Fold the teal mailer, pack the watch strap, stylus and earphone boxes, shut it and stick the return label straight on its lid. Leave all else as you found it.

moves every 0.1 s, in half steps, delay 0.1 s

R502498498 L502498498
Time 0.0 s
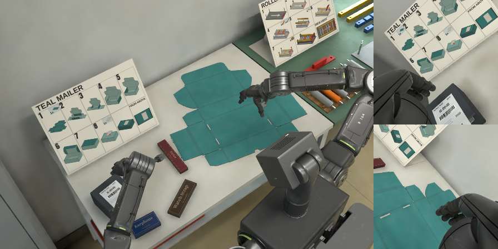C549 R544792520500600500430500571081t513490603i518589604m503589605r489590602l476588586e636743493 L441794449500600500570500429081t513510603i518411604m503410605r489410602l476412586e444765358

R502494498 L500496498
R502484498e498484500 L500486498e500486502
R500470498e498470502 L500470498e500472502
R500452498e498452502 L502452498e500454502
R500438498e498442500 L502438498e500444502
R502430498e498438498 L502430498e500438502
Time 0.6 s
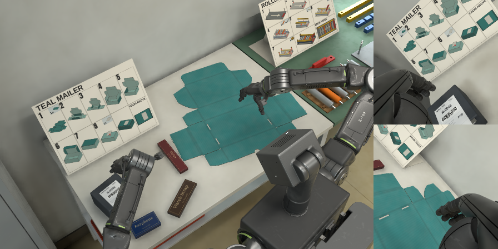C549 R544788520500600500430500571081t513490603i518589604m503589605r489590602l476588586e636739493 L440791449500600500570500429081t513510603i518411604m503410605r489410602l476412586e444762358

R502432498e498438498 L502432498e500440502
R502438498e498440500 L500436498e500442502
R502440498e498440500 L500440498e500442502
R500442498e498440500 L500442498e500442502
R500442498e498442500 L502442498e500444502
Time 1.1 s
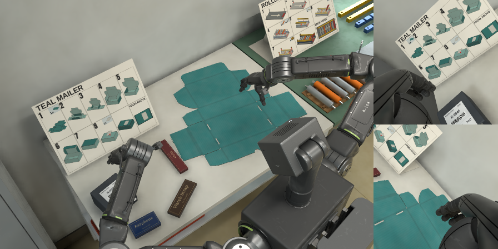C549 R544776520500600500430500571081t513490603i518589604m503589605r489590602l476588586e636728493 L440778449500600500570500429081t513510603i518411604m503410605r489410602l476412586e444750359

R502446498e498444502 L502446498e500446500
R502442498e498442502 L502442498e500444502
R502440498e498440502 L502440498e500442500
R502440496e498440502 L500440498e500442500
R502444496e498440502 L500444496e500442500
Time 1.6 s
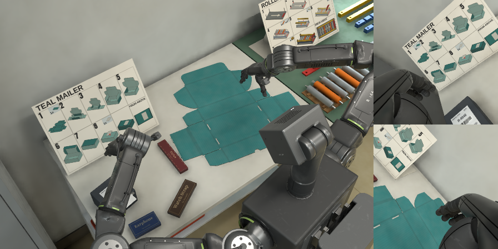C549 R544764520500600500430500571081t513490603i518589604m503589605r489590602l476588586e636715493 L441766449500600500570500429081t513510603i518411604m503410605r489410602l476412586e444737359

R502454496e498444504 L500454496e498446498
R500468498 L502468498
hold
hold
hold
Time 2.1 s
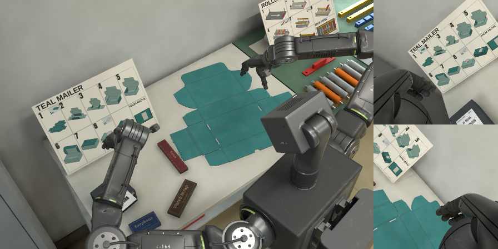C549 R544757520500600500430500571081t513490603i518589604m503589605r489590602l476588586e636708493 L441759449500600500570500429081t513510603i518411604m503410605r489410602l476412586e444730358

hold
hold
B501499499
B505493490
B513482476
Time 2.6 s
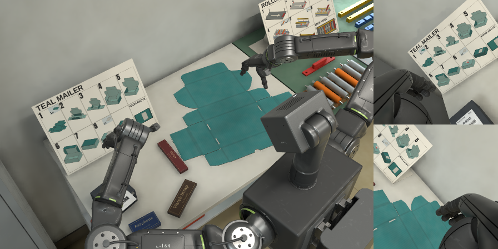C549 R545757520500600500430500571081t513490603i518589604m503589605r489590602l476588586e636708494 L441759450500600500570500429081t513510603i518411604m503410605r489410602l476412586e444730359

B522470460
L507500515 B528460447
B532452437
B535448432
B535449433
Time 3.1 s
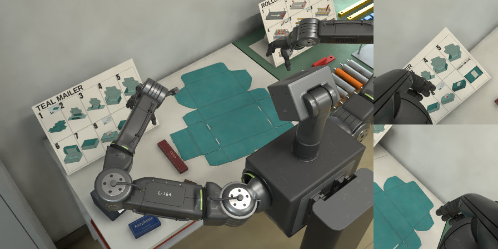C549 R577757549500600499445501584081t513490603i518589604m503589605r489590602l476588586e662708504 L461760501500600499555499416081t513510603i518411604m503410605r489410602l476412586e447730411

B532453438
B527460447
B521470460
B513482475
hold
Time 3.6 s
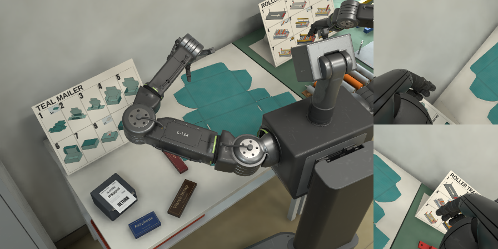C549 R610757567499600499460500592081t513490603i518589604m503589605r489590602l476588586e685707508 L487759539500600499540500408081t513510603i518411604m503410605r489410602l476412586e457730452

hold
hold
hold
hold
hold
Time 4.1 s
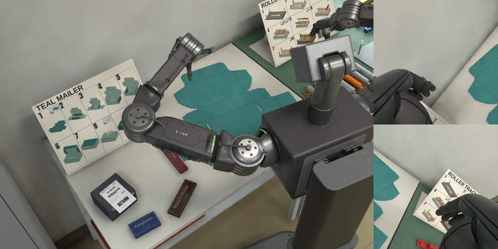C549 R608756566500600500461500592081t513490603i518589604m503589605r489590602l476588586e685708508 L486759538500600500539500408081t513510603i518411604m503410605r489410602l476412586e457730453

hold
hold
hold
hold
hold
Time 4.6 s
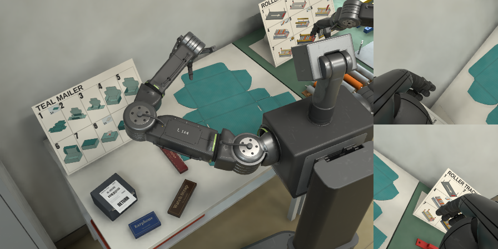C549 R609757566500600500461500592081t513490603i518589604m503589605r489590602l476588586e685708508 L486759538500600500539500408081t513510603i518411604m503410605r489410602l476412586e457730453

hold
hold
hold
hold
Ri499500500m500489500r500496501
Ri497500500m500467492r500476499l501487505
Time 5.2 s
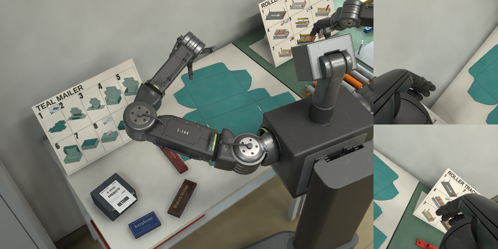C549 R609757566500600500461500592081t513490603i518589604m503589605r489590602l476588586e685707508 L486759539500600500539500408081t513510603i518411604m503410605r489410602l476412586e457730453

Ri496500500m501453473r501450481l504461502
Ri496500500m502461461r502451459l506447481
Rm502481467r502472457l505461461
Rl502484466
hold
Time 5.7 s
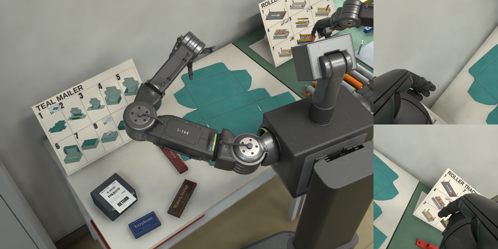C549 R609757566500600500461500592061t513490603i513589604m505537566r491534561l482531561e685707508 L486759539500600500539500408081t513510603i518411604m503410605r489410602l476412586e457730453

Rr500501497l500501494
Rr500500498l500501497
R506502498
R514506503502502500500
R526514506502506500500e511512493
R537524511502508500500e517516489
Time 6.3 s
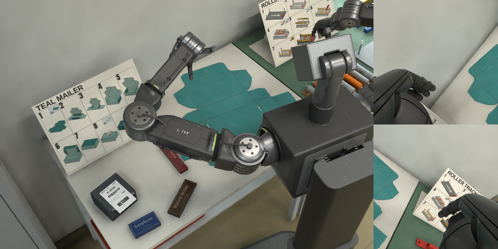C549 R609757567500600500461500592061t513489603i513589604m506537563r491534555l482533551e685708508 L486759539500600500539500408081t513510603i518411604m503410605r489410602l476412586e457730453

R547536513502510502500e521524485
R555548514504512502500e527534482
R559560512504512502500e533546480
R558572508504512502500e533556482
R550584501502508504500e533566486
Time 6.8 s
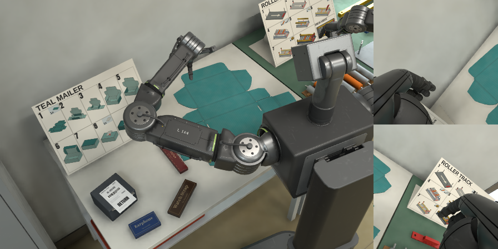C549 R619766570498600502468498595061t513489603i513589604m506537563r491534555l482533550e691716504 L486759539500600500539500408081t513510603i518411604m503410605r489410602l476412586e457730453

R538596495e531572490
R521606487500500506500e526582498
R499612478500494506500e520588505
R476614470500486506500e511594517
R454614461500480506500e506598524
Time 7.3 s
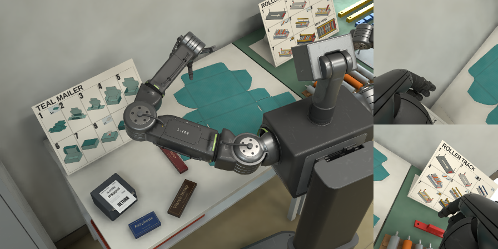C549 R625783569495600502470496595061t513489603i513589604m506537563r491534555l482533550e696727503 L486759539500600500539500408081t513510603i518411604m503410605r489410602l476412586e457730453

R435608452500472506500e496590534
R420600445502468506500e487580541
R408592436504462504500e479574547
R404580429504460504500e475568550
R405570426506456502500e471558550
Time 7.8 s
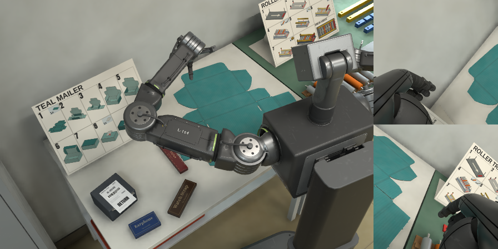C549 R613803561491600501454494589061t513489603i513589604m506536563r491534555l482533550e695744508 L486759539500600500539500408081t513510603i518411604m503410605r489410602l476412586e457730453

R411558424506456502500e466538554
R421548425508456501500e462524554
R435540426508458499500e462508552
R449536430506460496500e465504546
R460530437506464496500e467500540
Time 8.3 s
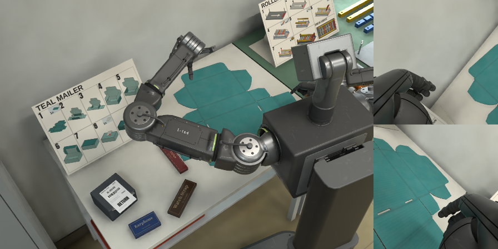C549 R595816546489599503429490570061t513489603i513589604m506536563r491534555l482533550e688752520 L486759539500600500539500408081t513510603i518411604m503410605r489410602l476412586e457730453

R471524448506470496500e472500532
R481518459504476496500e478496527
R488512469504482496500e483494521
R491508477502488498500
hold
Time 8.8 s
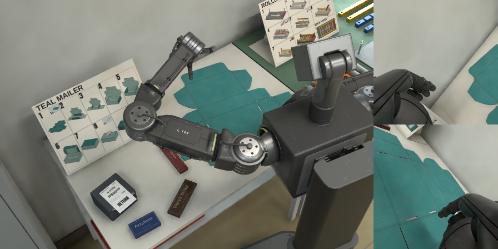C549 R590820538491599505417490555061t513489603i513589604m506536563r491534555l482533550e684751525 L486759539500600500539500408081t513510603i518411604m503410605r489410602l476412586e457730453

hold
hold
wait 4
R502498496
hold
hold
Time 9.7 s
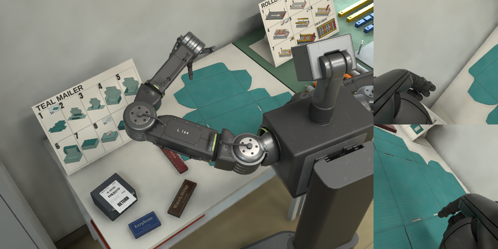C549 R590820537491599505416490554061t513489603i513589604m506536563r491534555l482533550e683751525 L486759539500600500539500408081t513510603i518411604m503410605r489410602l476412586e457730453

hold
hold
R505532488t500505501i500491499 L530528508500508500500t500495501i500505501m500506500r500506500l500504502e505490512
R510566477t500509500i500485492 L557558518500516500500t500489501i500511501m500511500r500511500l500508504e512482527
R512596467t500511495i500485488 L580584525500524500500t500489501i500513501m500512500r500512500l500508504e519472539
R514602463t500513489i501489489 L588594528500528500500t500495501i500502500m500501500r500505500l500504502e521486549
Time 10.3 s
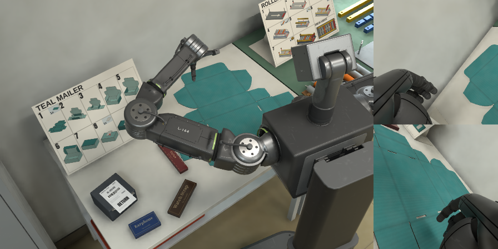C549 R591826535491599505416490554047t513496604i513575600m506536563r491534555l482533550e683753525 L491764540500600500535500406071t513503605i518420606m503419605r490418602l476418589e457729454

R512576471t500512487i501490494 L590600528500528500500t500481500i500508501m500504500r500505500l501505502e520506557
R507544480t501512491i501491498 L588604528500530500500t500497500i500503500m500504500l500501500
Rt501510496i500497500 L586608526500532498500i500502499l500503501
Rt500504499i500496499m500500499 L582610526502534498500t500499499i500499499
Rt500508498i502489496m500500498r500500499l501500498 L579612523502534498500t501481498i500508500m500505500
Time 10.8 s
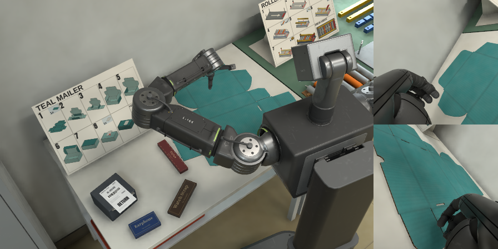C549 R592838531491599505416490554022t514515591i514563592m506537563r491534555l482533550e681759526 L508784546499600499517499401057t513494605i518426605m503425605r490425602l476423591e461730465

Rt500502500i500499500m499500500r500500501l501500500 L577616523502536498500t500497500i500503500m500502500
Ri500500501r500500501 L571620521502538498500t500508500i500499500m500499500
Ri499505502m500500501 L567622518502540498500i500495500m500498500
L557626516502542500500
L549630513502544500500e530566538
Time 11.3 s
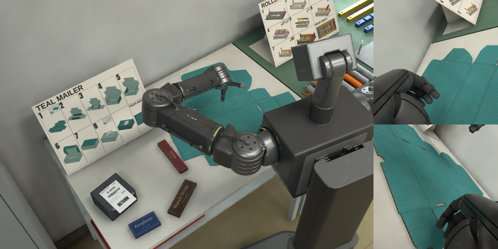C549 R592838531491599505416490554018t514518591i514560591m505536563r491534556l482533550e681759526 L522806551500600500492500400056t513494605i518426606m503426605r490425602l476424591e466742476

L537632511502546500500
L526626506502546500500
L514594501502534498500
hold
L502522498
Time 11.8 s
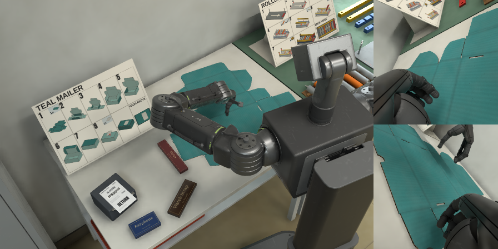C549 R592838531491599505416490554019t514517591i514561591m505536563r491534556l482533550e681760526 L528830553500600500464500407057t513496605i518426606m503426605r490425602l476424591e472754482

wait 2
R500500498 L500500498500500500500
hold
R500504498 L498506498
R496528502498498496500 L496536500
R494552504496498494500 L492568501
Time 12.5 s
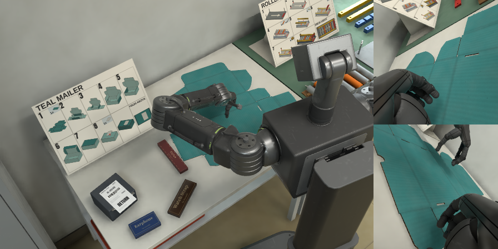C549 R592838531491599505416490554019t514517591i514561591m505536563r491534556l482533550e681760526 L528831553500600500463500407057t513496605i518426606m503426605r490425602l476424591e472756482

R492556505 L492582499500498502500
R494542504 L494576500
R492522503504500504500 L496550498
R492506501509500513500 L500526496500500500500
R490502505518500523500 L498524494
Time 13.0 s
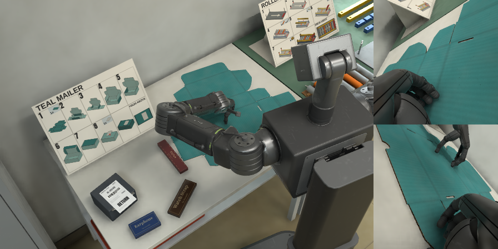C549 R591846532492600505416491553019t513517590i514561591m505536563r491534556l482533550e677764528 L527842554500600501464501407057t512496604i518426605m503426605r490425602l476424591e474763483

R489498509524500532500
R491494509530500538500
R496490506529500540500
R496490502526498534500
R496488504518498525500i500497500 Li501500500
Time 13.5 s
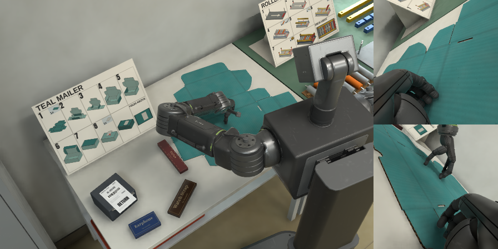C549 R590844533475595518419469551020t514517591i514561591m505536563r491534556l482533550e681768523 L527842554500600501464500407057t512495604i517426605m503425605r490425602l476424591e475763483

R494486504i501495500e507500492
R492480505e504492498 Lt502501500m501500501
R492472505i500495500e502486502 Li502500500
R489464507i500499500 Lm502500501
R485460509t499506498i500498499m500500499r500500499l500500499 Li502499500
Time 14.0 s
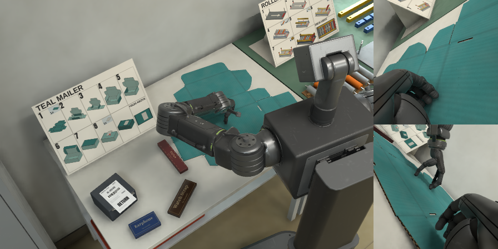C549 R589840533465590525423457547019t515515592i514555591m505536563r491534556l482533550e683767521 L527842554500600501464500407057t512496604i517426605m503426605r490425602l476424591e475763483

R481458511t499507498i500498499m500500498r500500498l500500498 Lt502500501
R477460509m500500497r500500497 Lm501500502
R478464507t499506498r500500498
R492478501500500500500t499504499i500501500m500500499 Li500500501
R506494496498500498500t499501500i499505501m500500502r500500501l500500501
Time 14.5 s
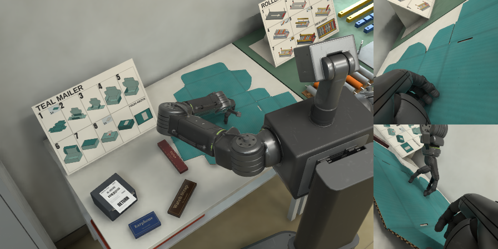C549 R588833533465590525423457547014t515518591i515553591m505537560r491534553l482533549e684765521 L527842554499600500464500407057t512496605i519425605m503426605r490425602l476424591e475763483

R516520495496500496500t499499500i499507501r500500502 Lt503500500i499500500
R519544491494500494500t499498500i499506501m500500502
R516560493494500494500 Lt501497500i498501500m500501500
R510566495495500492500m500500501 Lt501490500i499504500m500502500
R496552500 Li499505500
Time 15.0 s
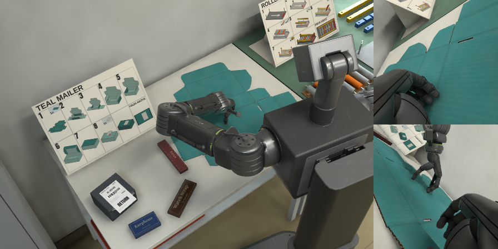C549 R590839532467592523422460548018t514518590i514561592m505536562r491534555l482533550e684766520 L527842554500600501464501407058t512496604i518425605m503426605r490425602l476424591e475763483

R480532503 Lt501492500i500504500
R460514495 Lt501494500i500503500m500501500
R445504480e458532529 Lt501496500
R428500467e446542534
R418496460502500498500t503500500e433548538 Lt501497501i500502501m501501501
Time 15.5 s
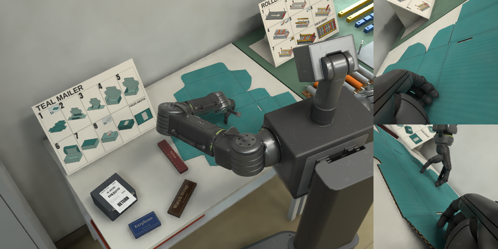C549 R587844531470593522421463549018t511518590i514561592m505536562r491534555l482533550e680770523 L527842554500600500464500407058t511496604i518425605m503426604r490425602l476424591e475763483

R412488462507500490500 Lt501497501
R414478470513500481500t504500500 Lt501498501
R415460480513500481500 Li500501500
R418444491509500485500
R421434507e425496545 Lt501496500i500502500
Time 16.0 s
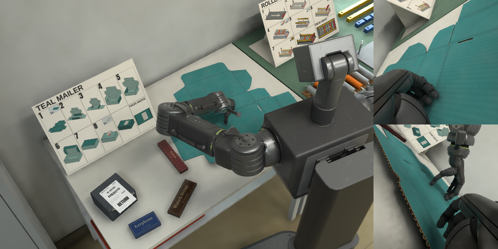C549 R570841525477594527418466547020t515516592i514561592m505536562r491534555l482533550e662780532 L527842554500600500464500407057t512496604i518426605m503426605r490425602l476424591e475763483

R427436517t500503498
R445452518 Lt501497500
R465470514t499504497 Li500501500
hold
Rt499504498
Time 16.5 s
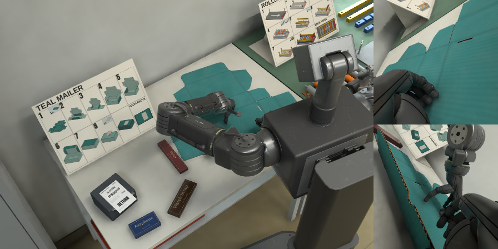C549 R560832528479594528418468547020t516516591i514561592m505536562r491534555l482533550e654778537 L527842554500600500464500407058t512496604i518425605m503426605r490425602l476424591e475763483

Rt499504498 Lt501498501
Rt499504498
Rt498505498
hold
hold
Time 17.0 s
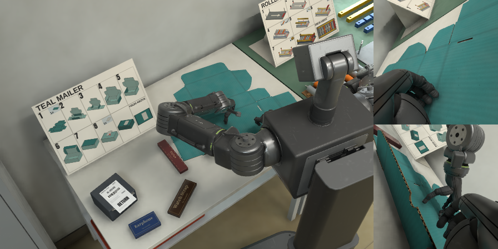C549 R559831528479594528418468547019t514517590i514561592m505536562r491534555l482533550e653778537 L527842554500600500464500407058t512496604i518425605m503426604r490425602l476424591e475762483

hold
R483494519487498507500
R471492538477496515500
R464492558477498513500
R464496566484502507500
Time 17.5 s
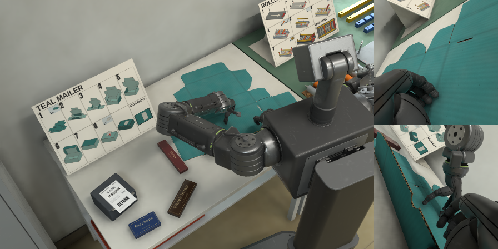C549 R557831530475595521418468548018t514518590i514561592m505536562r491534555l482533550e654776538 L527842554500600500464500407058t512496605i518425605m503426604r490425602l476424591e475762483

R465502568494504504500e481482517
R468510566500502504500t499502500
R472520562504502506500 Lt501498500
R474530560505500508500
R476538553505500508500t498502501
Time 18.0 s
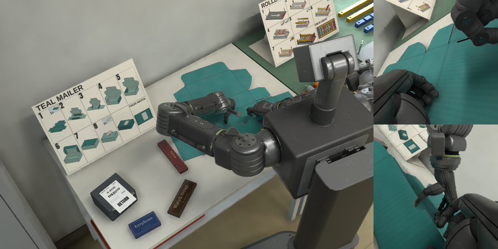C549 R552831540473595518420467550017t514519589i514561592m505536562r491534555l482533550e652774540 L527841554500600501464501407057t512495605i518425605m503426605r490425602l476424591e475763483

R481536541t498501501
R488530529504500504500
R491522521502498502500
R496506506502488502500t497500504
R501486488500474502500t496500504 Lm501501501
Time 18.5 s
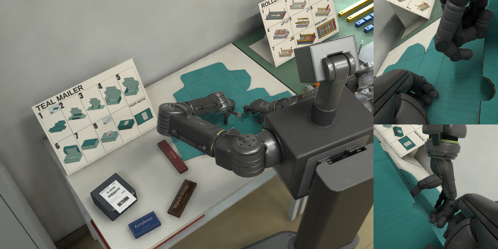C549 R549836546469593520421463549017t515519588i514561592m505536563r491534555l482533550e650777539 L527842554499600501464500407056t510494604i517425605m503425605r490425602l476424591e475763483

R510474467500460502500
R521466449500452500500e538448509
R536464434500448500500t497499502e544442505
R547464429500448500500t499498502e550438501
R564456436500448500500
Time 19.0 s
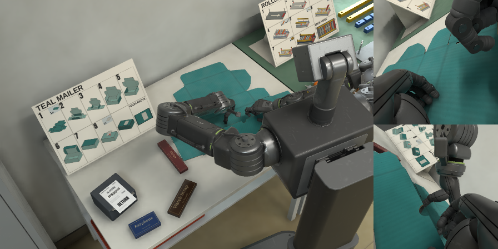C549 R552831538464593512411463526017t512519592i514561592m505536563r491534555l482533550e657768540 L527842554500600500463500407056t511496604i518427605m503427604r490425602l476424591e475763483

R580450449498452500500t502503500i501497500
R594458468498466500500t503506498i501495500
R607472487498480498500t502501498i501495500
R614486500i500495500
R618492508498496496500t500497499i500495500
